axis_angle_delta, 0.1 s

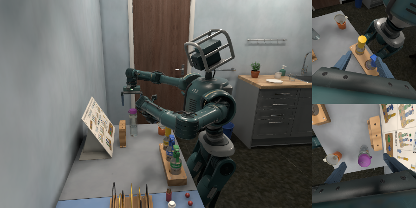R 461 -237 253, 0 1 -100, 100 0 0, 110. L 311 86 248, -49 -49 -73, -71 71 0, 72. Base. Camera 475 1206 753, -11 -94 -33, -99 12 1

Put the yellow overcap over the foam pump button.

right position: 0.0 0.0 0.0
left position: 2.4 5.7 1.7; rotation: 0.73 -0.68 0.00 8.5; gripper: 11.0
base: 0.0 0.0 0.0
